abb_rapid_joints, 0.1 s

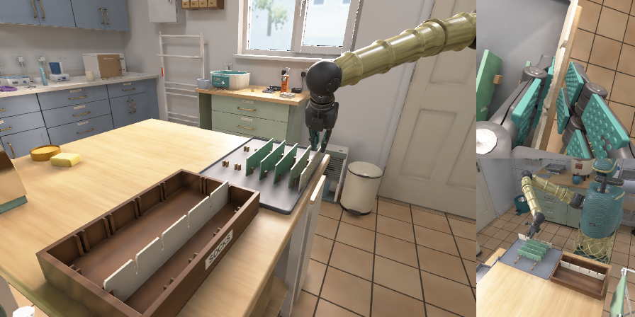R joints 143 56 38 123 92 92 138, 608 -407 948, 4 -46 -89, -99 -10 0, 15. Torso joints 511. Camera 401 371 1226, 50 -76 -41, -83 -56 3
MoveAbsJ [142.8,55.5,37.8,123.1,92.0,92.3,137.9], vmax, fine, tool0;
g_MoveTo 15.0;
Set_torso [511.0];

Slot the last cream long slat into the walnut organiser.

MoveAbsJ [140.8,55.9,37.6,123.7,90.1,91.0,139.2], vmax, fine, tool0;
